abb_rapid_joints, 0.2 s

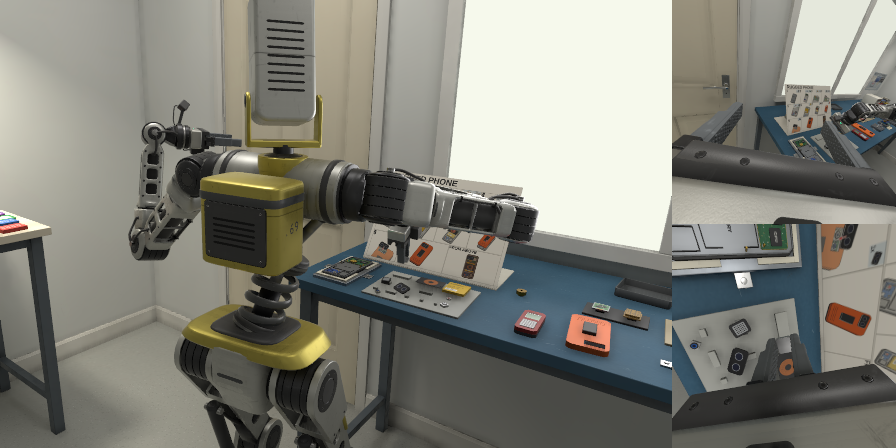R joints 74 50 -81 127 -121 84 -13, 419 -153 79, 38 6 -92, 93 -4 37, 19. L joints 7 41 63 130 -70 87 -13, 318 342 361, 77 -64 -7, -64 -77 -1, 110. Torso joints 409. Base. Camera -806 -523 500, 87 41 -26, 44 -90 4
T_ROB_R: MoveAbsJ [73.7,50.4,-80.6,126.6,-120.6,84.2,-12.7], vmax, fine, tool0;
T_ROB_R: g_MoveTo 19.1;
T_ROB_L: MoveAbsJ [6.6,40.8,62.9,130.5,-70.0,86.7,-13.3], vmax, fine, tool0;
T_ROB_L: g_MoveTo 110.0;
Set_torso [408.7];
Set_base [0.0,0.0,0.0];

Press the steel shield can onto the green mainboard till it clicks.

T_ROB_R: MoveAbsJ [76.0,37.6,-80.9,115.1,-114.2,86.7,-9.5], vmax, fine, tool0;
T_ROB_R: g_MoveTo 0.0;
T_ROB_L: MoveAbsJ [6.6,40.8,62.9,130.4,-70.0,86.7,-13.4], vmax, fine, tool0;
Set_base [-0.1,0.0,0.0];
